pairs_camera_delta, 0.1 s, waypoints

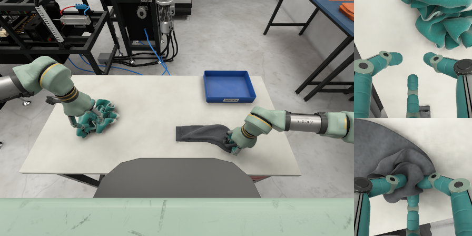R 261 128 686, -3 51 86, 57 71 -40, 15, tips 0 -19 142, 13 7 140, -11 7 140. L -344 9 611, 0 54 84, -42 -77 49, 36, tips 0 26 147, 23 -13 146, -22 -13 147. Base. Head 0 57. Camera 1504, 0 -54 -84

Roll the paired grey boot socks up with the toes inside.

R: position x=-1 y=+0 z=+3 rotation rx=-0.2 ry=+0.1 rz=-0.1 grip=-15 thumb thumb_x=+0 thumb_y=+15 thumb_z=-8 index index_x=-18 index_y=-10 index_z=-10 middle middle_x=+17 middle_y=-10 middle_z=-10 | L: position x=+1 y=+0 z=+0 grip=+1 thumb thumb_x=+0 thumb_y=+1 thumb_z=+1 index index_x=+1 index_y=-1 index_z=+1 middle middle_x=+0 middle_y=+0 middle_z=+0 | base forward=+1 left=+1 turn_left=+0.0
